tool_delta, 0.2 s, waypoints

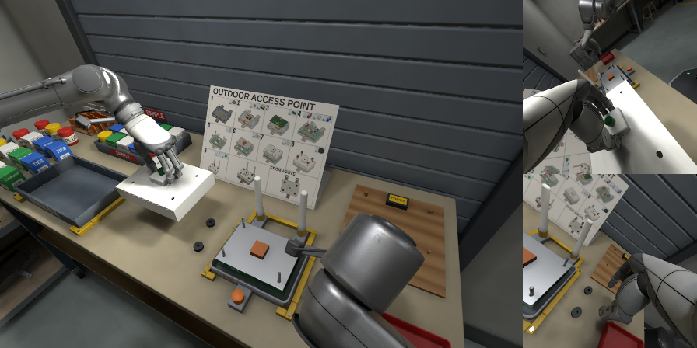R 136 449 252, 0 100 0, 45 0 89, 26, tips 14 22 134, 16 80 136, 7 47 80, -11 43 71. L -272 406 501, 1 100 -1, -88 1 47, 44, tips 13 -16 134, 25 -77 136, 7 -77 135, -11 -46 60. Base. Camera 573, -4 64 77, 100 6 0

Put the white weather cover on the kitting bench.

R499500500500500499499t499500500i500499500m500501500r500500499 L438535525499499500486t501469493i499516496m499514495r500501501 B500500500
